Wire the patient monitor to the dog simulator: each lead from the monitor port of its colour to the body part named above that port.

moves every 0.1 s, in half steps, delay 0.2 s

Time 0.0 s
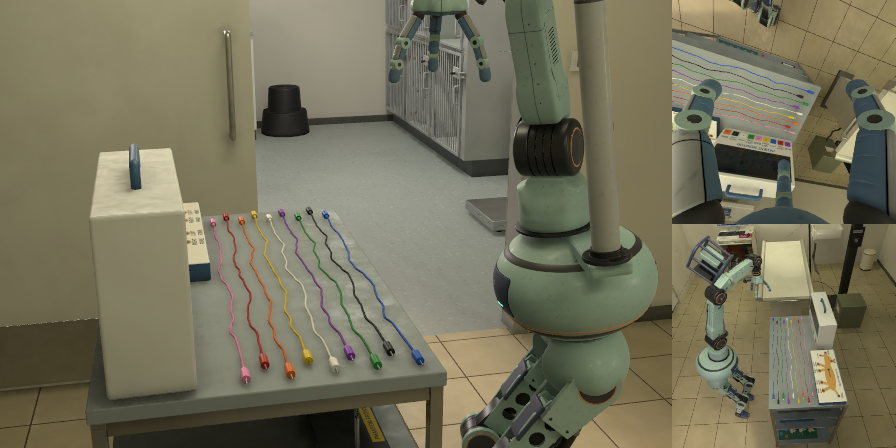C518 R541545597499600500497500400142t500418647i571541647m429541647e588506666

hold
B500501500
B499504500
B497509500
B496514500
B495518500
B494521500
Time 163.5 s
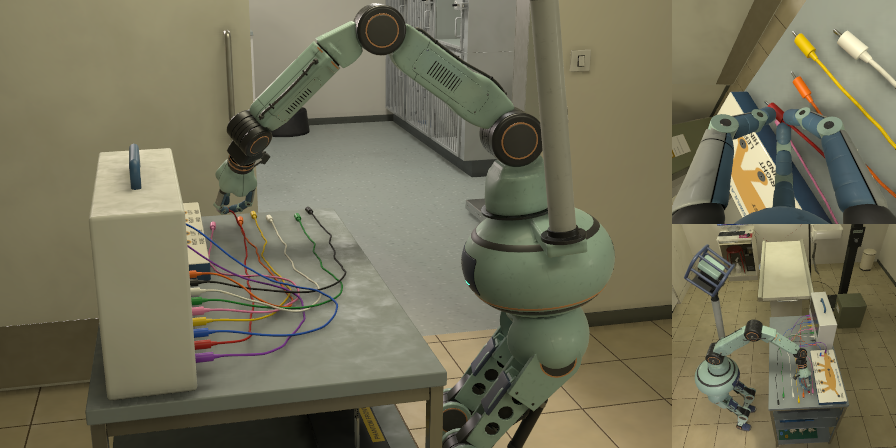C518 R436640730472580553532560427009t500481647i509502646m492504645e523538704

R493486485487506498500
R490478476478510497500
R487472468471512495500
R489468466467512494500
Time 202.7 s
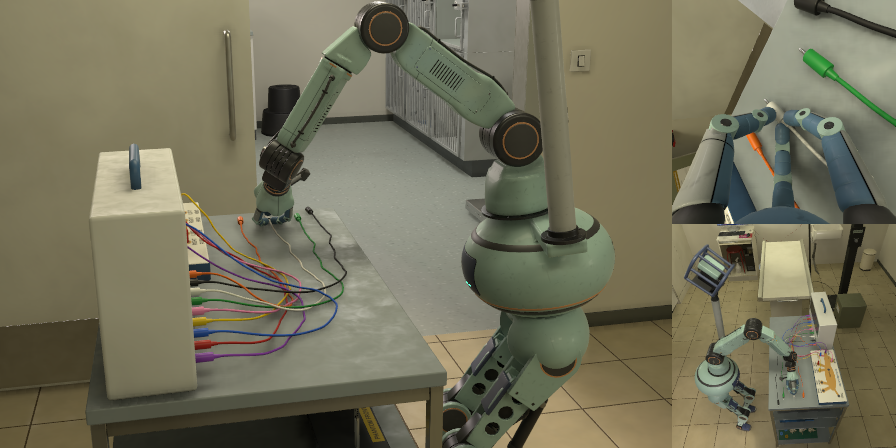C518 R459649736482572567519570431009t500481647i509503646m491503646e524537702

R501456496484506501500
R501456496480510502500
R501472497486508502500
R499490498
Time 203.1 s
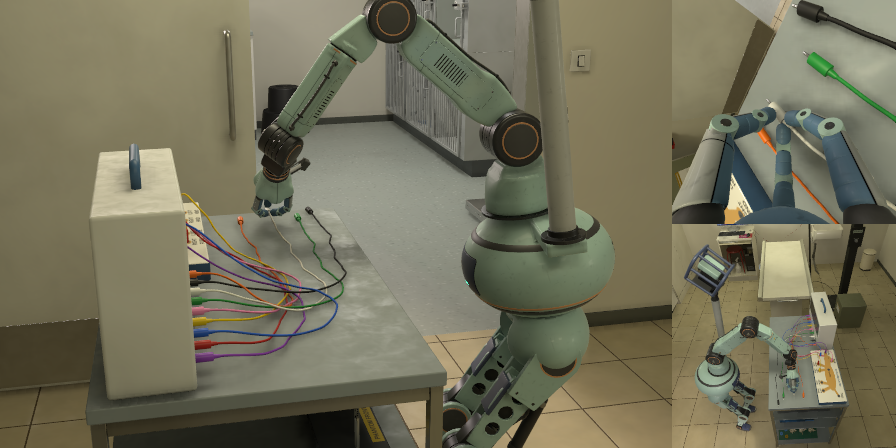C518 R460641735484578560515562423010t500481647i509504646m491505646e530530704

R499498498498500501500
R500500500
hold
R497500499
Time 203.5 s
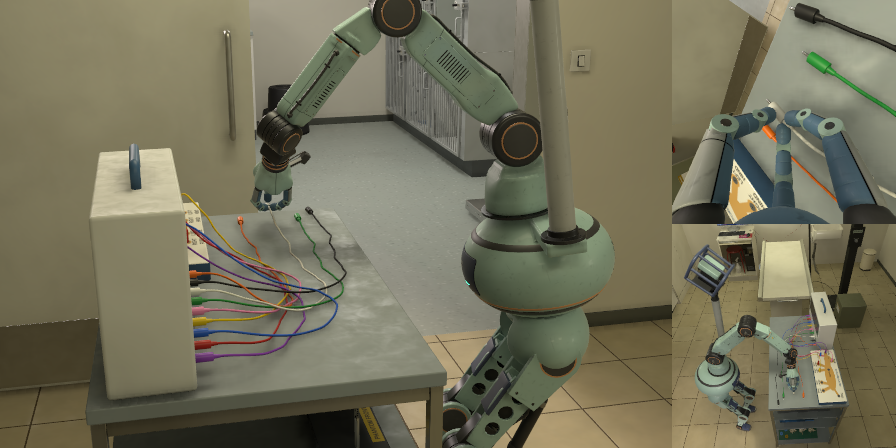C518 R460640735484580558514560421010t500481647i509504646m491505646e531529705

R491490492494502500500
R483478487486506502500
R473464482478510503500
R465456476472512503500
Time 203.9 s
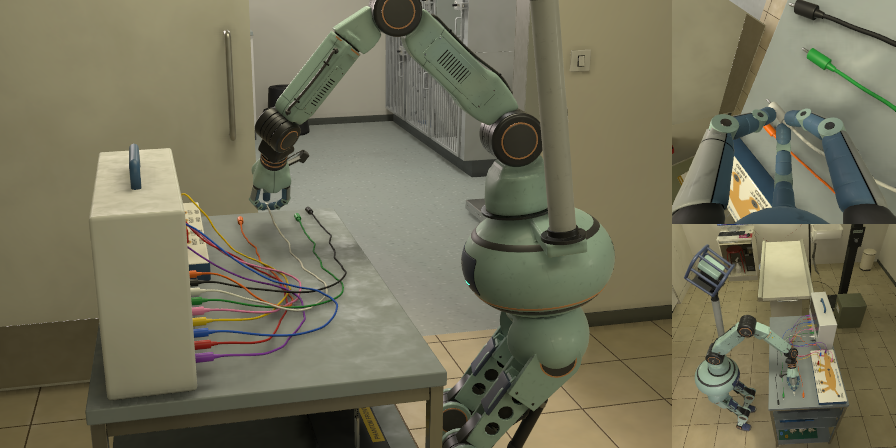C518 R458638733484582555511556418010t500481647i509504646m491505646e532528705

R462452473468512504500
R461452471466512505500
R459456471466514505500
R456460470464514506500
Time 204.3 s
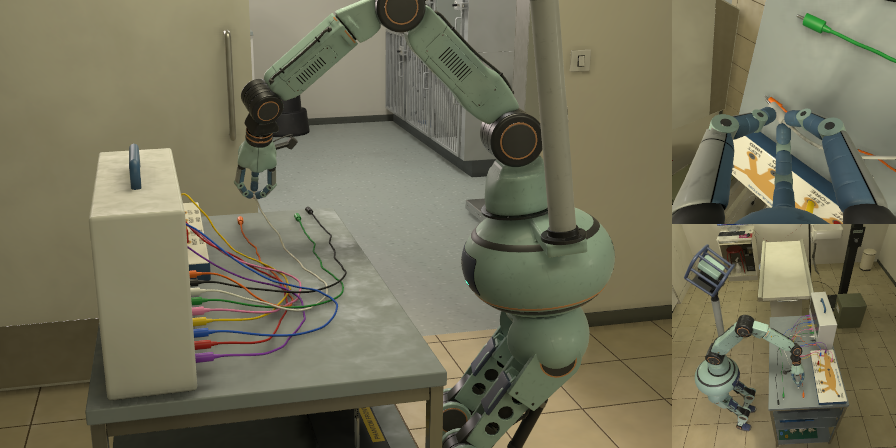C518 R450628727486592536502536407010t500481647i509504646m491505646e534527708

R456468468464514506500
R456474468466514505500
R455480466466514505500
R453486465466514505500
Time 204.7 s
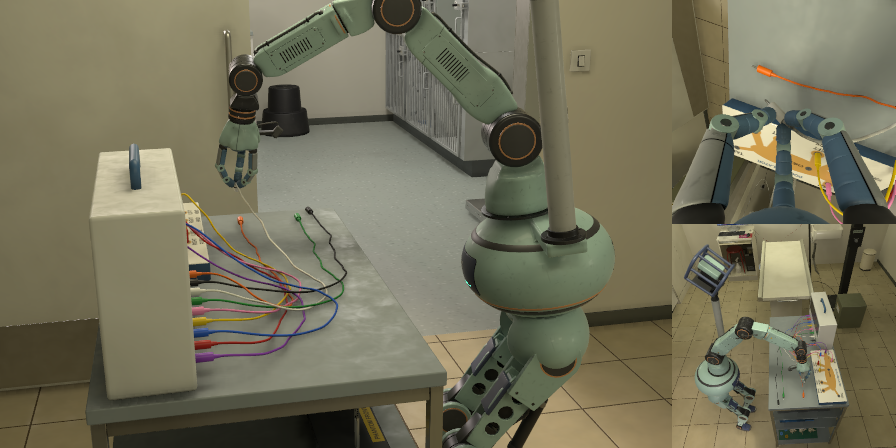C518 R440620719485598512491511401010t500481647i509504646m491505646e531529710

R451492466466514505500
R451498466464514506500
R453500465464514506500
R453500465466514505500
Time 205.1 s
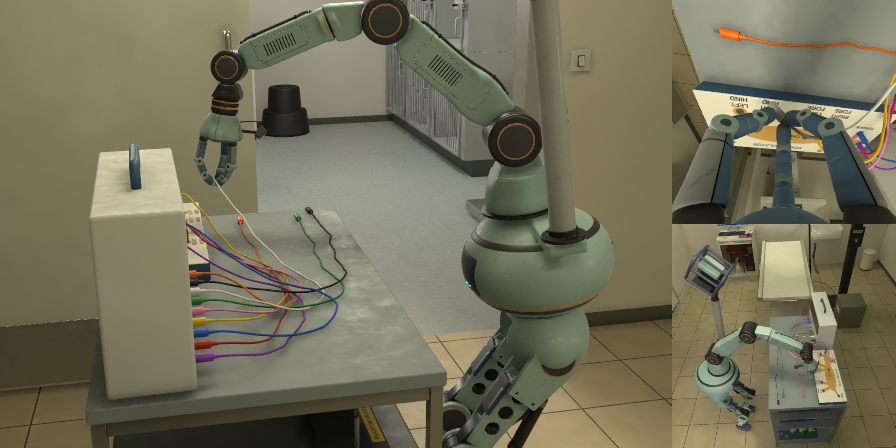C518 R430618711481598488480485403010t500481647i509504646m491505646e525535713

R452502463466514505500
R452504463466514507500
R450504462465514507500
R450504462464514506500
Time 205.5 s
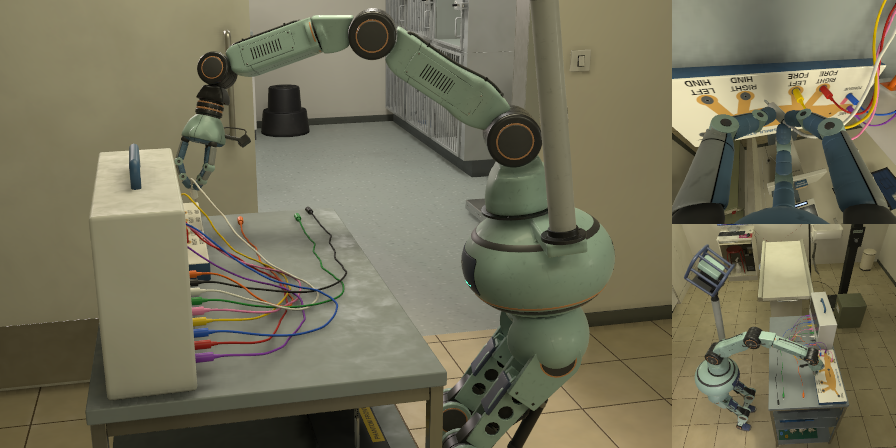C518 R419618702475591467472460413010t500481647i509504646m491505646e519544716

R449506460464514506500
R449510460466514505500
R452520463466514505500
R460530469470512506500
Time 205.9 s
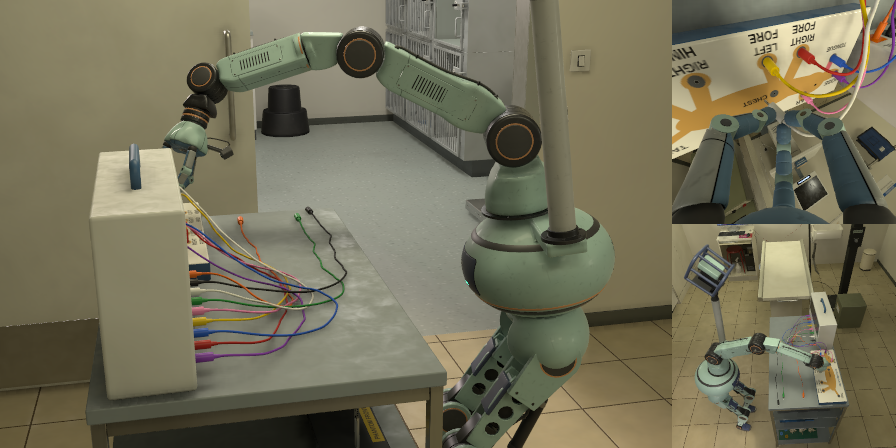C518 R408619693467579447465438429010t500481647i509504646m491505646e513554717

R475538483480508504500
R489538493490504503500
R497524499496502501500
hold
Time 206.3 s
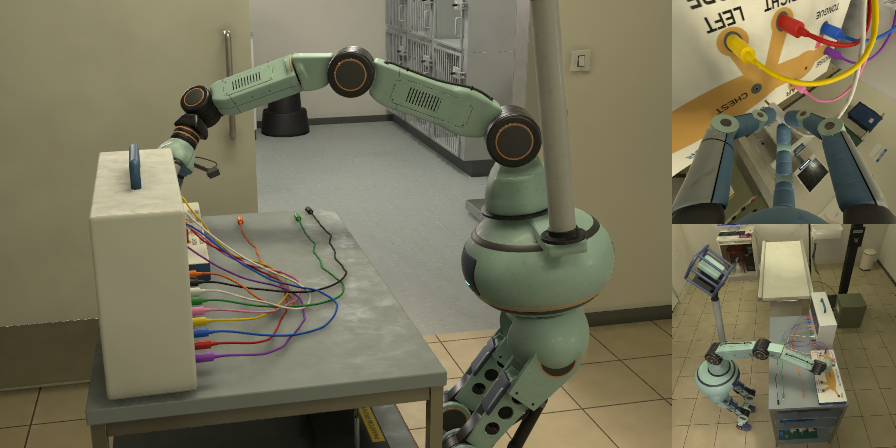C518 R401627688462569438463427442010t500481647i509504646m491505646e509563718

hold
hold
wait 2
R502510499497504499500
R503520501495506497500
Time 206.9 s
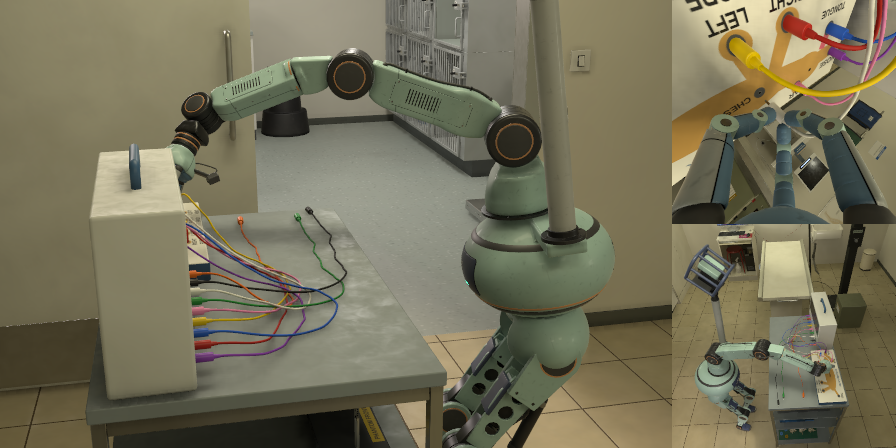C518 R401627688462568438463427442010t500481647i509504646m491505646e509563718

R503520501495504497500
R501516502
R500512500
R500512500502498499500
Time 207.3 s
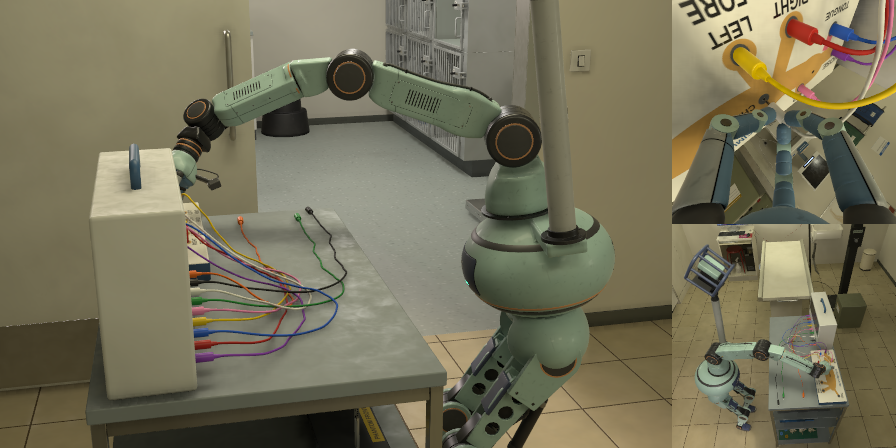C518 R402631688461567437460426446010t500481647i509504646m491505646e509564719

R500512500508496499500
R501514502515494499500
R500518500512494498500
R500518500
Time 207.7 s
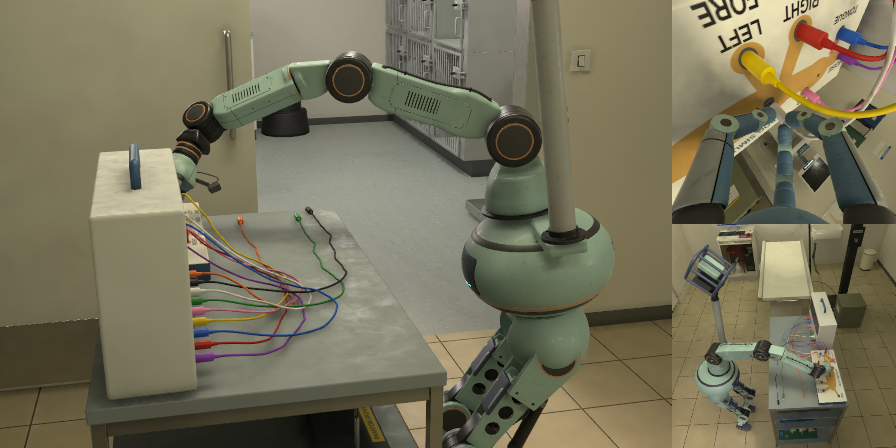C518 R402633689462570440462429441011t500481647i508506646m491507647e508565718

R503520501
R503524501i493495496
R500526500m507494496
R500524500
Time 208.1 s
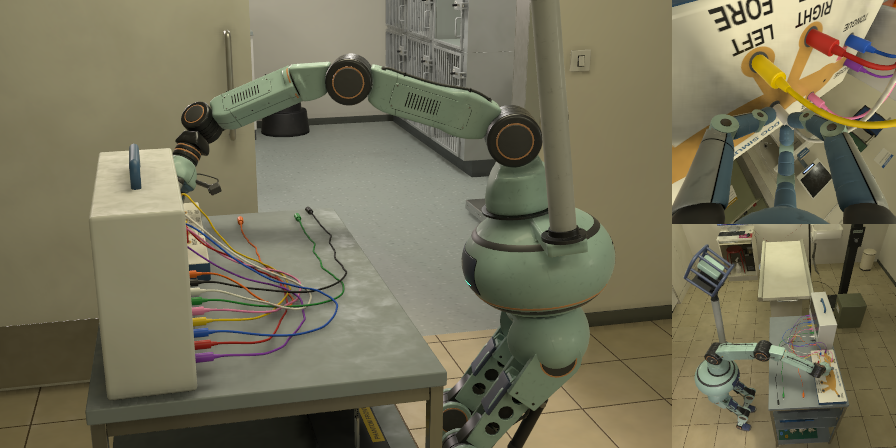C518 R402635689463572440463430439014t500481647i508509646m491510647e508566718

R500524500
R500522500i492493496m507493497
R500520500
R500518500
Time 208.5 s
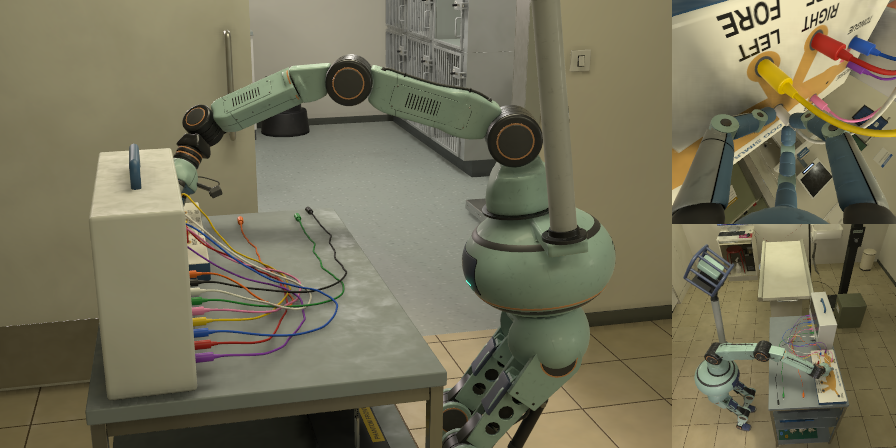C518 R402636690463571440463430439017t500481647i508511646m491512647e508566718

R499504496
R496490493
R496490493
Ri492498497m507498497
R500498500i493501497m506501498
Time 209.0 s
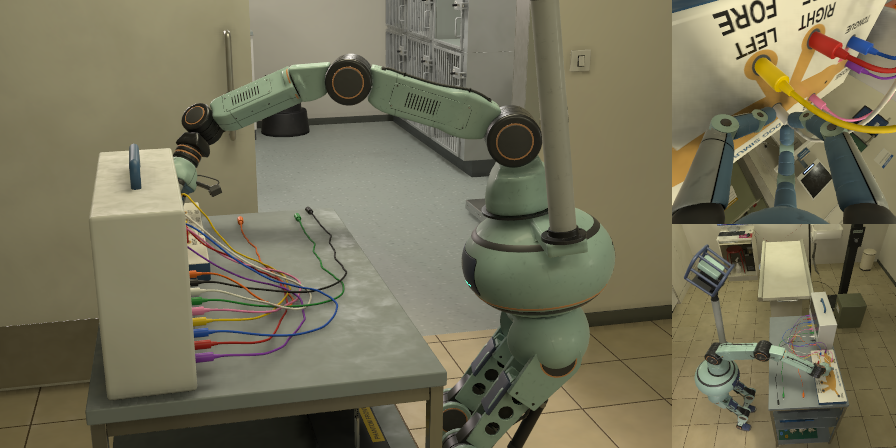C518 R402634689464572441462430439011t500481647i509506646m491507647e508566718

hold
Ri493501497
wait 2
R505482509i510505501m491504499
R513466519504498501500i512506501m489504499
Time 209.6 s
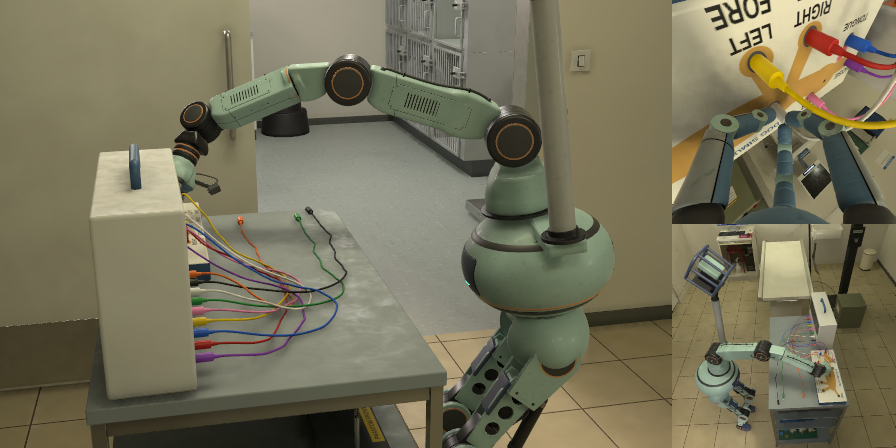C518 R402634689464572441462431439011t500481647i509506646m491507647e508566718

R527454531515492499500
R540452537525488498500i505502500m496501500
R551456540531486498500i499500500m500500501
R562468541533484498500i498499500
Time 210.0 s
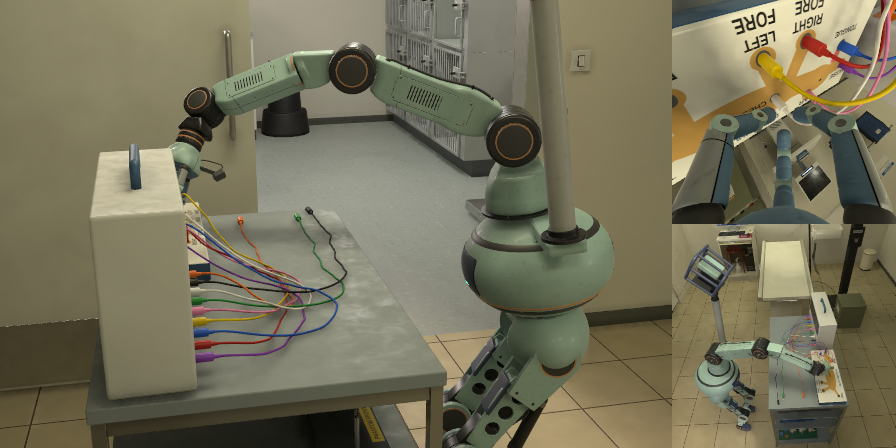C518 R409624696467579449466439428025t500481647i519511647m481510646e512556718

R566480540533482498500
R567486539533482498500m501500500
R567490537533484498500
R566492535535484497500
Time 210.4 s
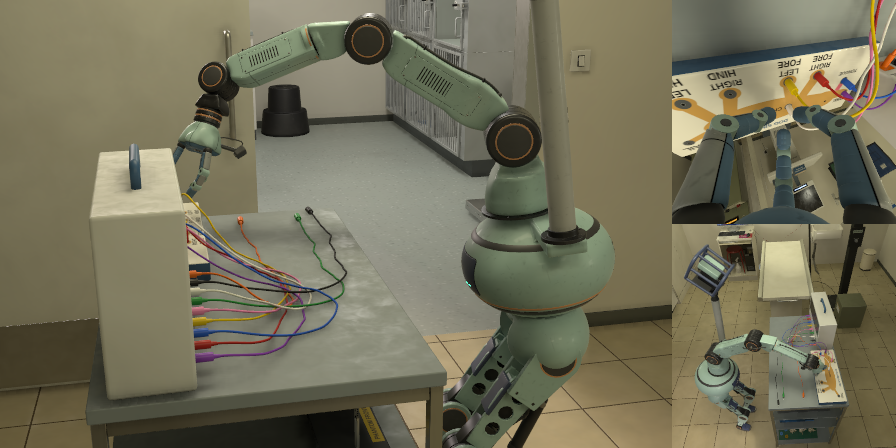C518 R421620704473589463474456414024t500481647i517510647m482510647e521541717

R566496535535482497500
R564498536533482498500
R564500536533484498500
R566500533535484497500
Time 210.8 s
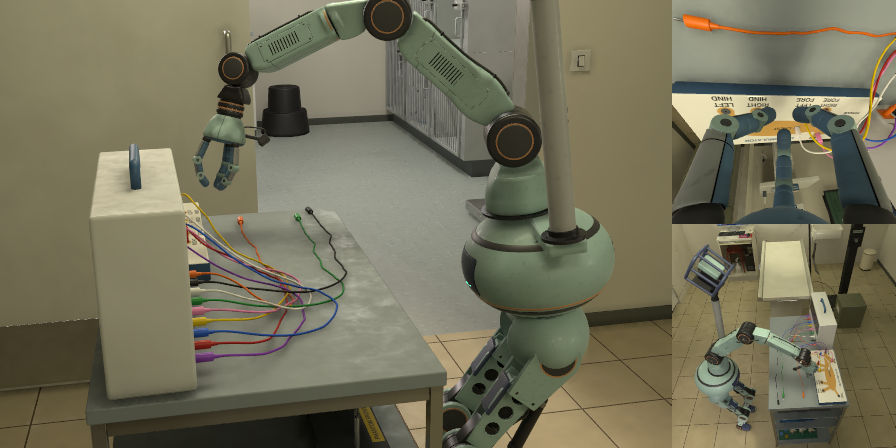C518 R436619712477596483485479403023t500481647i517510647m483510647e531529715

R566500533535484497500
R562500534533484498500
R562500536533484498500
R564500534533484498500
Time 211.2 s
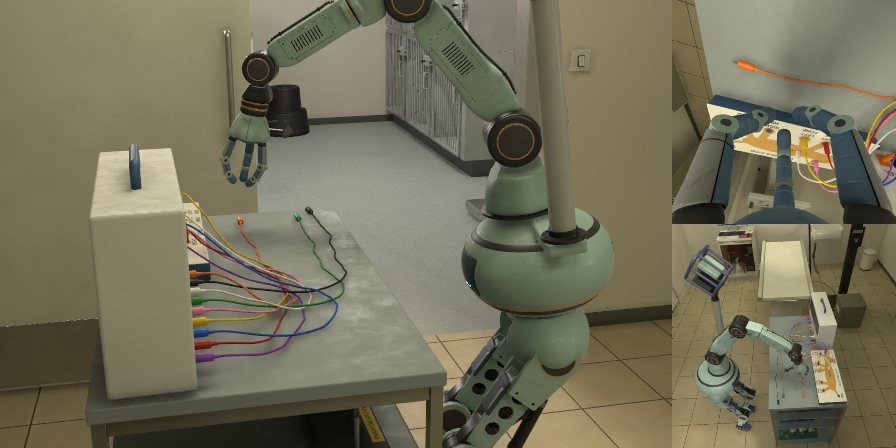C518 R452619722479597507499507400023t500481647i517510647m483510647e541521713

R564502534533484498500
R564506534532484496500
R564514534532484496500
R564520534533484498500
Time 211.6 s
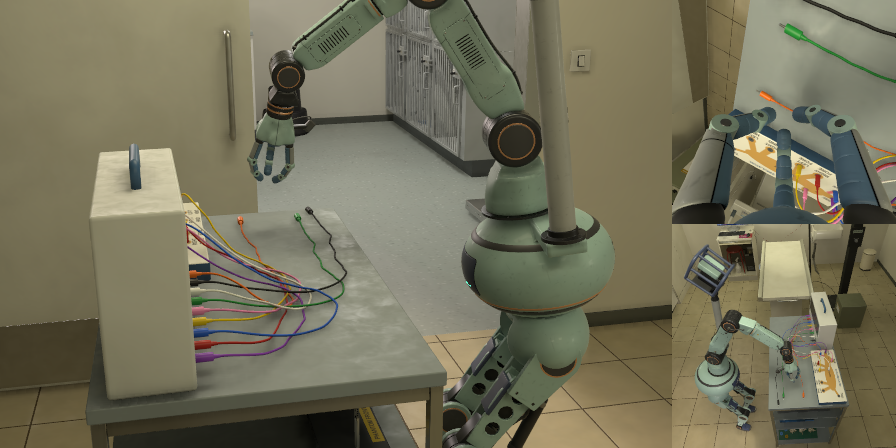C518 R464620729478594526510528405023t500481647i517510647m483510647e551515711

R564526536533484498500
R562532534533484498500
R560540535533484498500
R557548534533484498500
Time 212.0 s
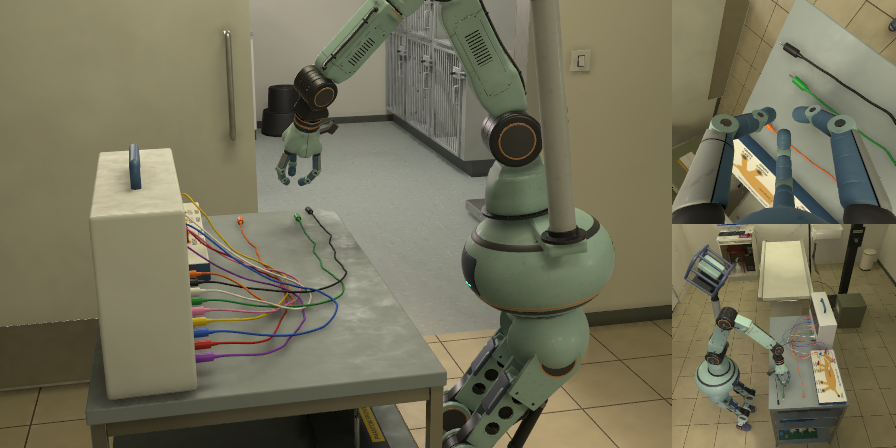C518 R478625737475586545521550416023t500481647i517510647m483510647e556512710

R545556529531486498500
R529560524527488499500
R512554517519490500500
R503542510
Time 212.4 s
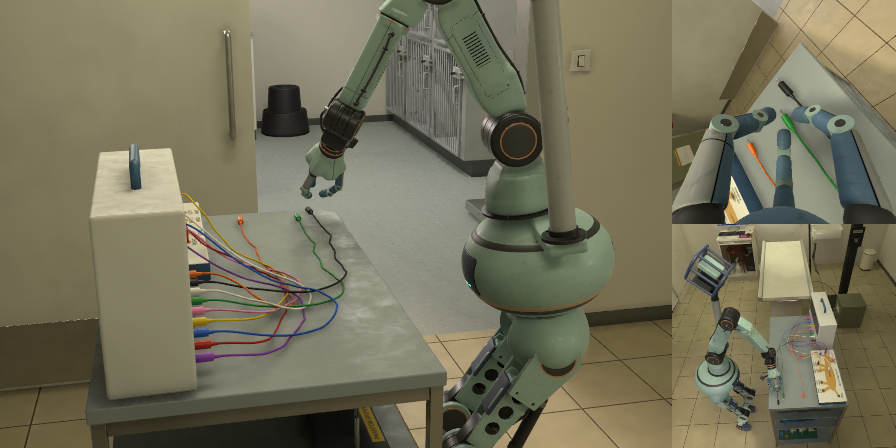C518 R488637744471574560530567432023t500481647i517510647m483510647e550515708

R500522506
R501508502
R500500500
hold
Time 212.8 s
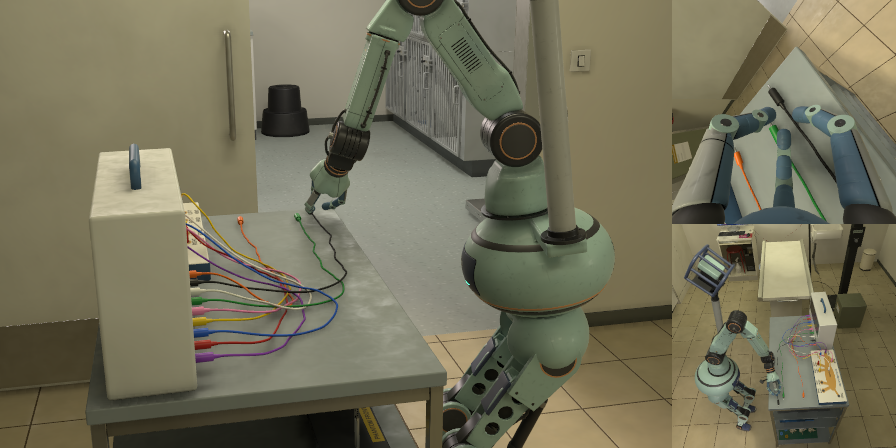C518 R488643745469572562532569435023t500481647i517510647m483510647e544519708

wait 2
R492506515502492499500
R486514528502486499500
R483520533500486500500
R485524530498488501500
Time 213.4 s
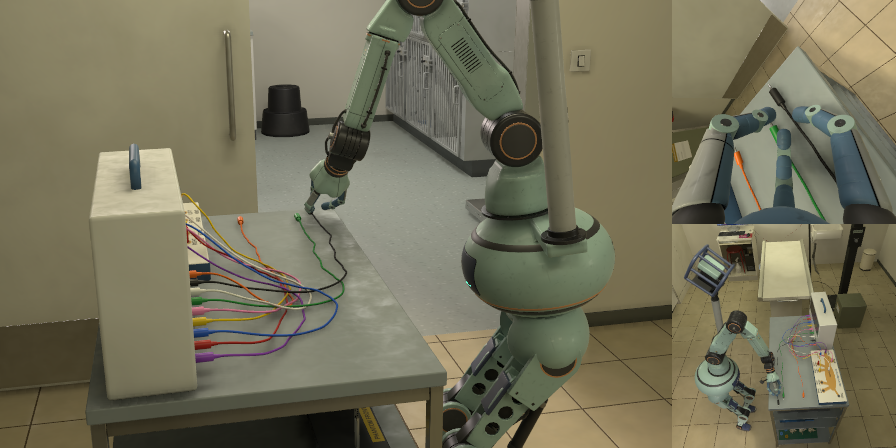C518 R487643747467572561534570437023t500481647i517510647m483510647e543520710

R488522521500492500500
R494520513
R497512505
hold
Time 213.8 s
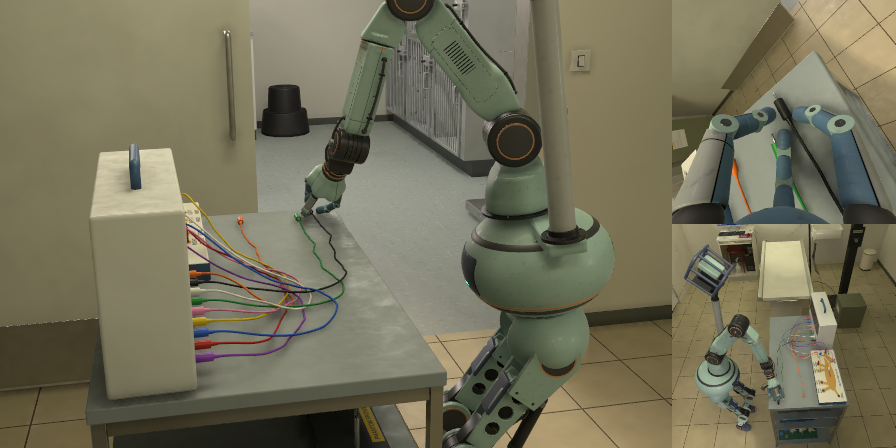C518 R484648753463572559539569440023t500481647i517509646m483509646e539523713

hold
Ri501504501m499504501
Ri489496500m511496500
Ri483493495m517493495
Ri485494495m515494495
